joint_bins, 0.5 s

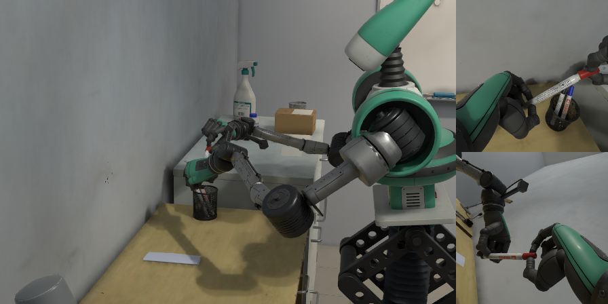R joints 28 37 -6 86 127 -62 -97, 571 -196 234, 54 68 -49, -2 60 80, 1, tips 18 34 107, 20 56 108, 6 45 63, -10 43 56, -22 42 50. L joints 57 18 -63 93 26 -53 85, 568 -121 149, 7 -66 -75, -100 -7 -3, 0, tips 17 -36 105, 19 -57 107, 6 -43 71, -11 -38 105, -20 -39 57. Torso joints 239. Camera 162 1657 753, 17 -95 -27, -98 -18 1

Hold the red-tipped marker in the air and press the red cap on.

150 129 114 105 130 104 143 0 128 128 128 128 128 128 128 128 128 128 128 128 128 128 128 128 128 128 128 128 128 128 0 128 128 128 128 128 128 128 128 128 128 128 128 128 128 128 128
